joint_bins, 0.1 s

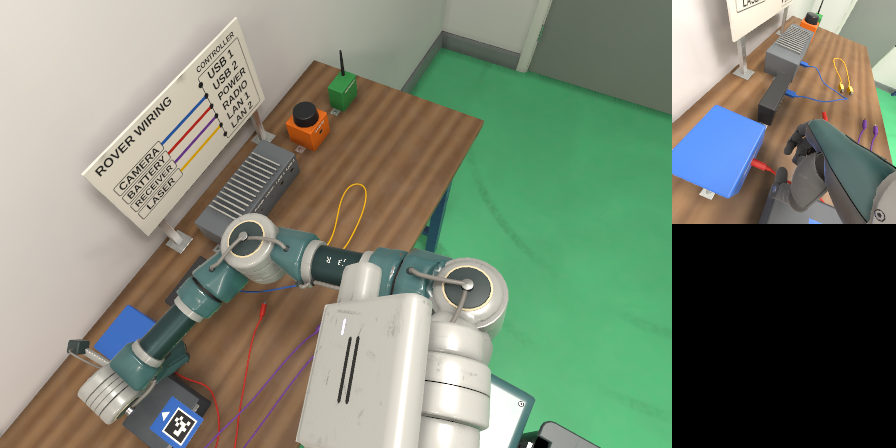R joints 81 -7 -97 70 -116 104 -4, 555 134 910, 31 19 -93, -2 -98 -21, 10, tips 17 29 106, 18 65 108, 6 43 74, -10 40 66, -22 39 60. Torso joints 712. Base. Camera 66 55 1804, 32 -35 -88, -85 -52 -11

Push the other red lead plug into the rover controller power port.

127 124 126 123 131 139 134 26 128 128 128 128 128 128 128 128 128 128 128 128 128 128 128 128 128 128 128
